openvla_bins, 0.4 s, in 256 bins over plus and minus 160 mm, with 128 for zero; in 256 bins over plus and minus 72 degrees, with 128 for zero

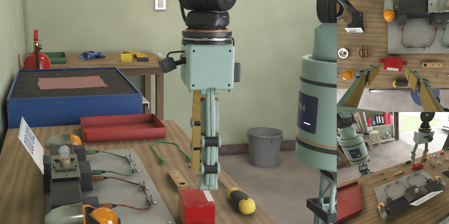R 68 108 944, 0 97 23, -9 -23 97, 96. Camera 434, 0 -97 -23

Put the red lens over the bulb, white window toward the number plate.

127 144 131 128 126 127 138
